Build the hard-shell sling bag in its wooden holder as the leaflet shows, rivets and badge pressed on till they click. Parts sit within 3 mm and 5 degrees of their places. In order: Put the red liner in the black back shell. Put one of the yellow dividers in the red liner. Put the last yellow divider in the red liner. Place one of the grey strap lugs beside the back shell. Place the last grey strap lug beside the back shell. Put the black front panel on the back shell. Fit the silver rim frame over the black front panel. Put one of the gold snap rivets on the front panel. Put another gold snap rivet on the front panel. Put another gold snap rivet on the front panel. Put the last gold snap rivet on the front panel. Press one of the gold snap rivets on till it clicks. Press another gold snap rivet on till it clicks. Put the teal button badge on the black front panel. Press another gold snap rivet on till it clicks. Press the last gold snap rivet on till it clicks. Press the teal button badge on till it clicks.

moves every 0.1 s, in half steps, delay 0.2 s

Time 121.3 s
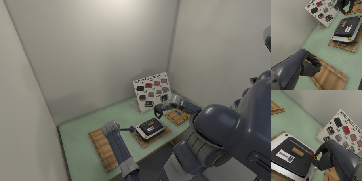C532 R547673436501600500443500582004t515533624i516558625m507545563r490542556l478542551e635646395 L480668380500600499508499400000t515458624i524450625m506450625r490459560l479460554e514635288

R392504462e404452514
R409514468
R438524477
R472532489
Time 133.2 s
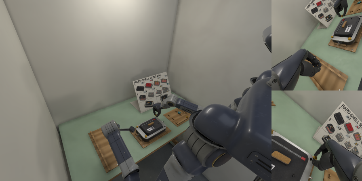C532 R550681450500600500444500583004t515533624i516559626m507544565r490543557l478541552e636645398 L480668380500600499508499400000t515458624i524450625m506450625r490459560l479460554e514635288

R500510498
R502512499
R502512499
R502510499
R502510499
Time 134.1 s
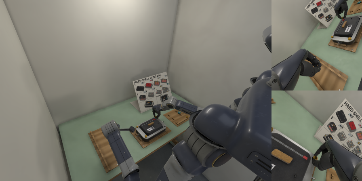C532 R550686450500600500444500583004t515533624i516559626m507544565r490543557l478541552e637646397 L480668380500600499508500400000t515458624i524450625m506450625r490459560l479460554e514635288

hold
hold
R502500500t501505499i500494499r500500501
Rt500502500i500498500r500500501
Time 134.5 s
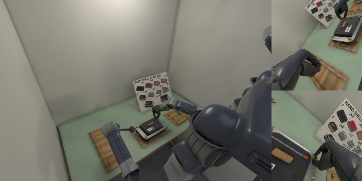C532 R550686450500600500444500583004t515533624i516559626m507544565r490543557l478541552e637646397 L480668380500600499508499400000t515458624i524450625m506450625r490459560l479460554e514635288

R502500499t500499500i500501500r500500499
Rt500498500i500502500r500500499
R502494499t500497499i500503499
R502486500t500496500i500504500
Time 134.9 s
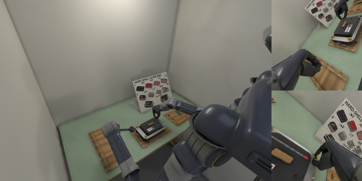C532 R550687450500600500444500583006t515532625i516560627m507544565r490543558l478541552e637646397 L480668380500600499508500400000t515458624i524450625m506450625r490459560l479460554e514635288

R508468502t500495500i499507499m500499503r500499504l501499503
R520454503t500497500m500499505l501499504
R559462512r500500504l500499502
R598478521i500501500r500500503l500500502
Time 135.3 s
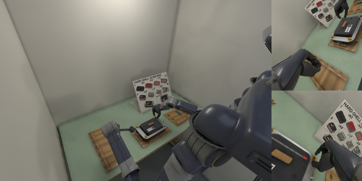C532 R550683450500600500444500583012t515527624i515565626m507544566r490542558l478540553e637645397 L480668380500600499508499400000t515458624i524450625m506450625r490459560l479460554e514635288

R622490525m500500502
R629498527r500500502
R631500529m499500502r500500502l500500502
R629500529m499500502
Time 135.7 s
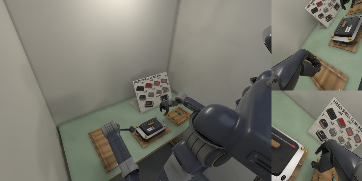C532 R568677454500600500444500583015t515526624i515568625m507543570r490542563l478540556e644649388 L480668380500600500508500400000t515458624i524450625m506450625r490459560l479460554e514635288

R629500527m500500502r500499501
R629502527m500501502r500499501l501500501
R627506528
R617516526r500499501
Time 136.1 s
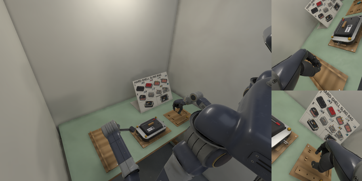C532 R597678460500600500444500583015t515526624i515568625m506543572r490542565l478540558e648652375 L480668380500600499508499400000t515458624i524450625m506450625r490459560l479460554e514635288

R580552517m500500501l500499501
R541584508
R514580501
R502556499
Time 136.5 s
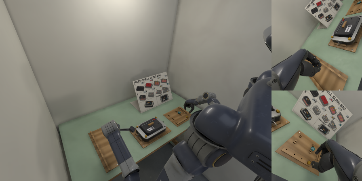C532 R620683465500600500444500583015t515526624i515568625m506543574r490540566l479539559e648652372 L480668380500600499508499400000t515458624i524450625m506450625r490459560l479460554e514635288

R500532498
R500516498
hold
hold
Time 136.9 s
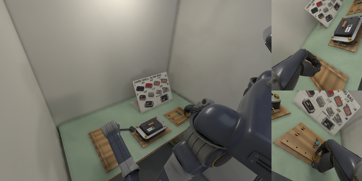C532 R622696466500600500444500583015t515526624i515568625m506543574r490540566l478539560e647652369 L480668380500600499508499400000t515458624i524450625m506450625r490459560l479460554e513635288

hold
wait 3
Rt500504500i500495500
hold
Rt500504500i500495500
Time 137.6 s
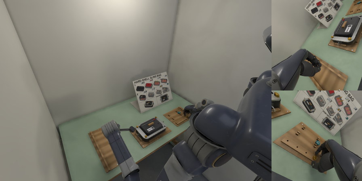C532 R622697465500600500444500583014t515527624i515567625m506543574r490540566l478539560e647652369 L480668380500600499508499400000t515458624i524450625m506450625r490459560l479460554e514635288

Rt500503500i500495500
Rt500503500i500495500
Rt500503500i501494500
R502500499t500501500i500499500
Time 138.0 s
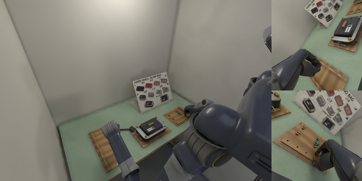C532 R622697465500600500444500583007t515531624i515561626m506543574r490540566l478539560e647652369 L480668380500600499508499400000t515458624i524450625m506450625r490459560l479460554e514635288

Rt500504499i501494498m500500499r500500499l501501499
Rt501510497i502489496m500500497r500500497l501501498
Rt501514496i502486495l501500497
R500492498m500500497r500500497l501500497
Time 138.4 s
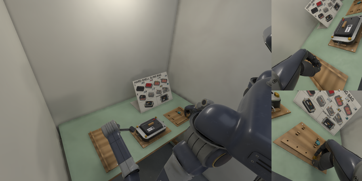C532 R622697466500600500444500583004t515532624i516559625m506543573r490540565l479539559e647652369 L480668380500600499508499400000t515458624i524450625m506450625r490459560l479460554e514635288

R500480498t501514496i502486495m500500497r500500497
R502458499m500500497r500500497l500500498
R502432499m500500497r500500497l500500498
R486418490
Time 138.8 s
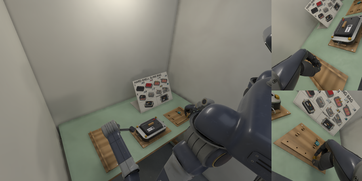C532 R622694465500600500444500583003t515533624i516559625m506544570r490540562l479539556e647652369 L480668380500600499508499400000t515458624i524450625m506450625r490459560l479460554e514635288

R459418472t502512496i502488496m500500497r500501497l500501498
R431438453t502514495i502486495m500500497l500501498
R406472436m500500497r500501498l500501498
R392494427m500500497r500501498
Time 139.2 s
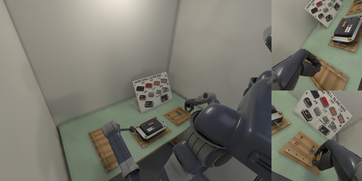C532 R613676460500600500444500583003t515533624i516559625m507544566r490541558l479540553e647652370 L480668380500600499508499400000t515458624i524450625m506450625r490459560l479460554e514635288

R389500424m500501498l500501499
R391500425
R391500425m500501499r499502499
R392500427
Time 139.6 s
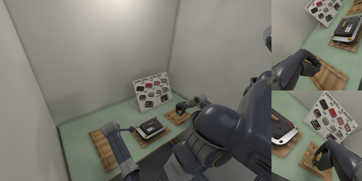C532 R589676444501600500444500583004t515533624i516559625m507545563r490541556l478541551e647652364 L480668380500600499508499400000t515458624i524450625m506450625r490459560l479460554e513635288

R399502433e503498556
R422510447e500498551
R459524472
R485526486t501511497i502488496
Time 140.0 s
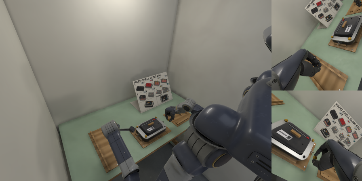C532 R569676431501600501443500582004t515533624i516559625m507545563r490543556l478542551e647652371 L479668380500600499508499400000t515458624i524450625m506450625r490459560l479460554e513635288

R499518496t501509498i502489497
R502510499t501505499i501494498
Rm500499501r500500501
Rm500499502l501500501
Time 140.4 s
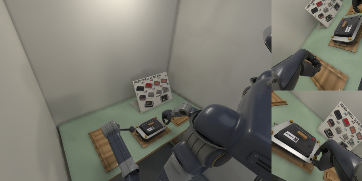C532 R565681429500600500444500583005t515532624i516558626m507545562r490543556l478542551e647652373 L480668380500600500508500400000t515458624i524450625m506450625r490459560l479460554e514635288

Rr500499501
hold
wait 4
R502504499
R502510499
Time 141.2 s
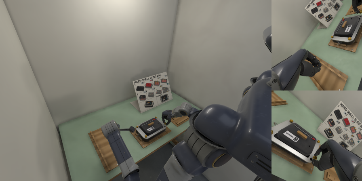C532 R565681429500600500444500583005t515532624i516559625m507544564r490542557l479542552e647652373 L480668380500600499508500400000t515458624i524450625m506450625r490459560l479460554e514635288

R502512500
R502512500
R502510499
R502510499
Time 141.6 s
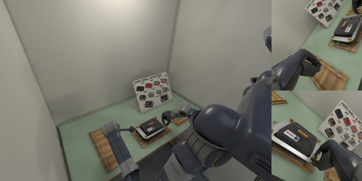C532 R565683429500600500444500583005t515532624i516559625m507544564r490542557l479542552e647652372 L480668380500600499508500400000t515458624i524450625m506450625r490459560l479460554e514635288

R502508499
R502508500
hold
hold
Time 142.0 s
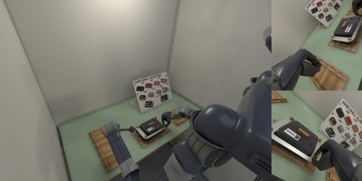C532 R565686429500600500444500583005t515532624i516559625m507544564r490542557l479542552e647652371 L480668380500600500508500400000t515458624i524450625m506450625r490459560l479460554e514635288

hold
R502500499t500503499i500497499
Rt499500500i500499500
Rt500498500i500501500
Rt500497500i500503500 L506500501
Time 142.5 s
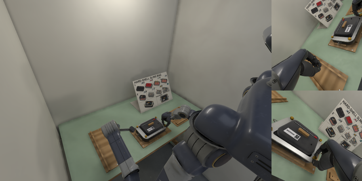C532 R565686429500600500444500583005t515532624i516559625m507544564r490542557l479542552e647652370 L480668380500600499508499400000t515458624i524450625m506450625r490459560l479460554e514635288

R502494499t501496500i500504500 L524502510
R502486500t500493500i499509500m500500502r500500502l500499502 L550506522e511510507
R505470503t500492500i499511500m500501504l501498503 L578512537e520518513
R514458511500504500500m500500504r500498506l501498503 L599518550e527524523
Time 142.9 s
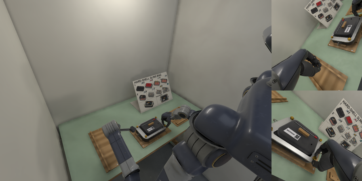C532 R565686429500600500444500583011t516528624i516563626m507544564r490542557l479541552e647652371 L483668382500600500508500400000t515458624i524450625m506450625r490459560l479460554e515636288

R536464539500526500500r500499505l501498503 L610520555500502500500e529528532
R560478568500552500500m500499505l500499503 L612520556e529526534
R573490583500564500500m499499505r500500502 L612520556e528524538
R579496593500566500500r500500502l500500502 L607520552e526520539
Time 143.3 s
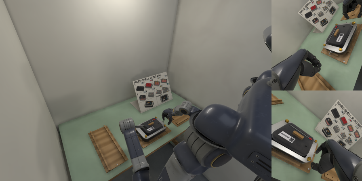C532 R568679433500600500451500587023t515521624i515573626m507544569r490540563l479539556e647652374 L501672391500600499508499400000t515458624i524450625m506450625r490459560l479460554e520640293

R583500594500568500500m500500502r500500502 L585524541e523516532
R581498593500568500500 L559528528e520512521
R579498593500566500500l500501501 L532534514e517508506
R579498593500566498500 L510536502502500500500e515506495
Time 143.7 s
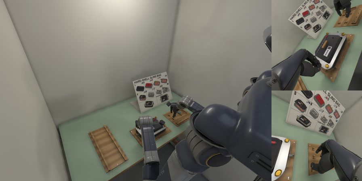C532 R585678452500600500499500600023t515521624i515573626m506543574r490541565l479538559e646651381 L523677402500600499507499400000t515458624i524450625m506450625r490459560l479460554e525645301

R578502588500568498500 L500524498
R573508583502564500500 L500510498
R550536557502542500500 L499510496
R526564529500520498500 L499516496t501490497i498505499m499505498
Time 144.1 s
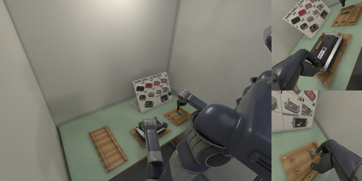C532 R603678473500600499548501588023t515521624i515573626m506543574r490541566l478539560e644647395 L527684404500600500507500400000t515458624i524450625m506450625r490459560l479460554e529646301

R510564509 L499522496t502484494i498508497m499507496r500499499l500500499
R502546500 L499524496m499507496r500499498l500499498
R498530500 L499524498t501488495i498506497m500506497
R496516501 Lt501489496i498507498r499499498
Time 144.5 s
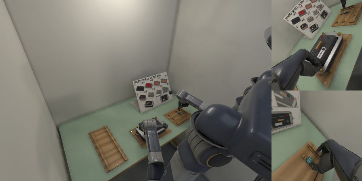C532 R610689481500600500565500576023t515521624i515573626m506543574r490541566l478539560e642644400 L527684404500600501507501400000t515457624i524450625m506451625r490459560l479459554e530646301

R498506501 Lt501495498i499505499m500504499r499500499
Lr500501501l500501501
Lr500501502l500501502
hold
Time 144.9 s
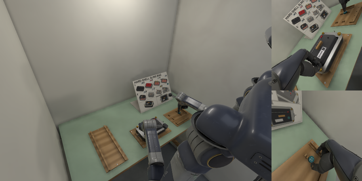C532 R610693481500600500565500576023t515521624i515573626m506543574r490541566l478539560e642645399 L527684404500600501507501400000t515457624i525451625m506451625r490458558l478459553e529646301

Li498503499r500500502
Ll501500501
R496500499e505498505
R496500501
hold
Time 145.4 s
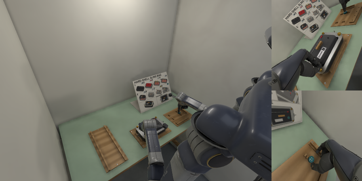C532 R610693481500600500565500576023t515521624i515573626m506543574r490541566l478539560e642645399 L527684404500600501507501400000t515458624i524451625m506451625r490459561l478460555e529646301

hold
hold
R498510500 L500510498
R500520502 L502498500
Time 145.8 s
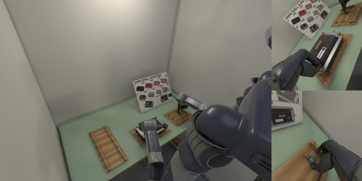C532 R610693481500600500565500576023t515521624i515573626m506543574r490541566l478539560e643644400 L527684404500600501507501400000t515458624i524451625m506451625r490459561l479460555e529646301

R500524500 L496486509
R500522498 L485478519t501492498i499502499m500502498
R501516496 L467484544m500503498
R503508497 L449494568t501491497r500500499l500500499
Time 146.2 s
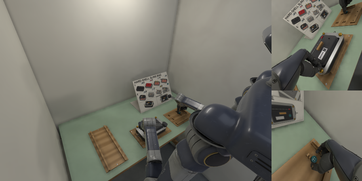C532 R609698482500600500565500576023t515521624i515573626m506543574r490541566l478539560e642645400 L526683406500600500507500400000t515458624i524451625m506451625r490459561l479460555e528646302

L440498578t501493498m500503499
R500504498 L443498575t501492497e446454571
L463506551m499503498
L484516525t501497499i500499500m500501499r500500499
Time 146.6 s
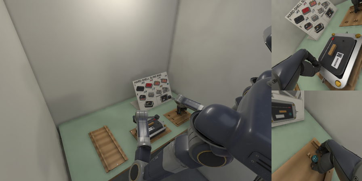C532 R609699482500600500565500576023t515520624i515573625m506543574r490541566l478539560e642645400 L515681420500600499507499400000t515458624i523452625m506451625r490459560l478460554e516639315

L496514507r500500501l501500501
Ri501500500
L500504498t500496499m499501500
L500506498i501499500r500500501l500501501
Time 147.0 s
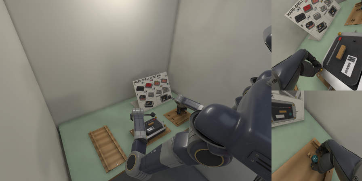C532 R609699482500600500565500576023t515521624i515573625m506543574r490541566l478539560e642645400 L512684426500600500507500400000t515459624i523452625m507450625r490459561l479460555e512635322

Rt500499500 L500512498t500497499
L499520496t501493497i500500499m500502498
L499524496t501490496i499502499m500504497r500500499
L499526496t501485494i499504498m500506497r500500498l500499498
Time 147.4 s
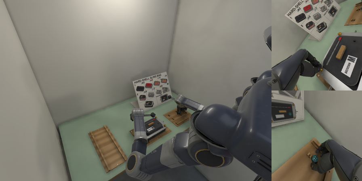C532 R610699482500600500565500576023t515521624i516574625m506543574r490541566l478539560e642645400 L512684426500600501507501400000t514459624i524452625m506450625r490459562l479461556e512635321

R500504500i499499500 L499526496t501484494i499504498m500507497r500500497l501499498
Lt501485494i499504498m499506497l501499498
Rt499500500 Lt501488495m499506497r500499497l500499498
Lt500494498i499502499m500503499r500499498
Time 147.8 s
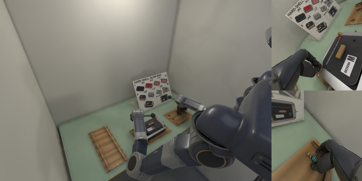C532 R610699481500600501565500576024t515520624i515573625m506543574r490541566l478539560e642644400 L512684425500600501507501400000t515458623i524453625m506451625r490459559l479460554e512635321

L499526498t501493498i499500500m500502499r499500500l500500501
Lt501494499i499502500m500503499r500500502
Rt500504500i500495500 L499524496t501493498i499500499m500502498
R500504498t500505500 L500512498t501491498i499502499m500503498r500500501
R501504496i500494500 L502496500t501490497i499504498r500500499
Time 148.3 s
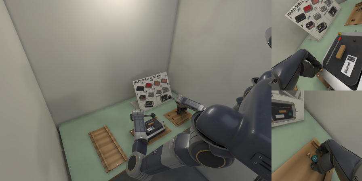C532 R610699482500600501565500576024t515520624i515573625m506543574r490541566l478539560e642644400 L512684426500600501507501400000t515458623i524452625m506451625r490458559l478459554e512635322

Rt500504500i500494500 L506474501t501490497m500505498l500500499
R501504494t500504500i500493500 L515456508i498505498r500499498l500499498
Rt500504500i501492499 L543464527r500499498
Rt500504500i501491499 L577482549t500498499i499502499m499502499r499499498l500499498e503484558
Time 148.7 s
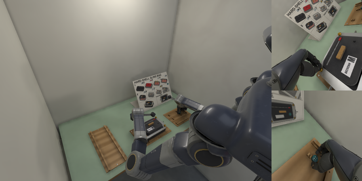C532 R610699482501600501565499576017t515525624i514570626m507543574r490541566l478539560e642645399 L512681426500600500507500400000t515456624i524450625m506450625r490458559l478459553e511634323

Rt500504500i501492499 L596494564t500499499i500501499m499501499r499500500l501501500e511480575
Rt500503499i501495499 L599498569t501498499r500501502l501501502
Rt500507498i501491497m500500498r500500498l501500498 L601500569r500501503
Rt501510497i502489497m500500497r500500497 L598500564l500501502
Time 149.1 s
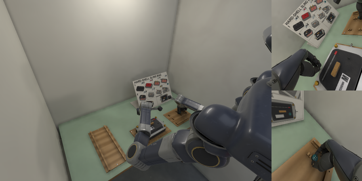C532 R610699481501600501565499576012t515528625i515565626m507543574r490541566l478539560e642645399 L529677437500600500507500400000t515458624i524450625m506450625r490458557l478459552e514631337

Rm500500497r500500497l501500497 L578508552
Rm500500497r500500497 L553516535r500500501
Rt501511497m500500497r500500497l501500498 L527528517e517494523
Rm500500497r500500497l500500498 L507532504
